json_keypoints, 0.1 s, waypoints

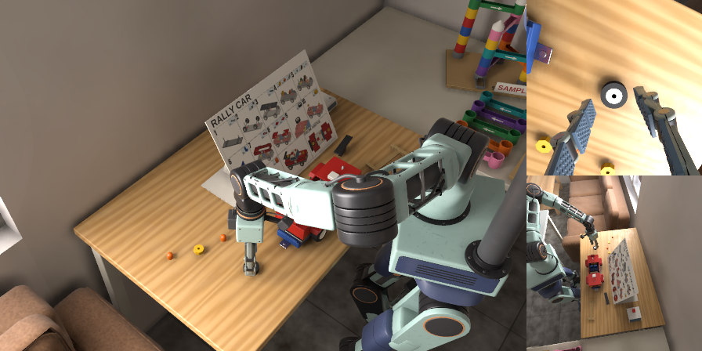R 416 128 52, 0 0 -100, -24 97 0, 56. Base. Camera 192 845 1138, 18 -66 -73, -96 -28 1
{"arm": {"points": [415.5, 127.7, 172.1, 424.9, 91.0, 52.1, 406.4, 165.0, 52.2]}, "base": [0.0, 0.0, 0.000]}

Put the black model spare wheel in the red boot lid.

{"arm": {"points": [415.3, 127.3, 153.2, 424.6, 90.6, 33.1, 406.1, 164.6, 33.3]}, "base": [0.4, 0.0, 0.000]}
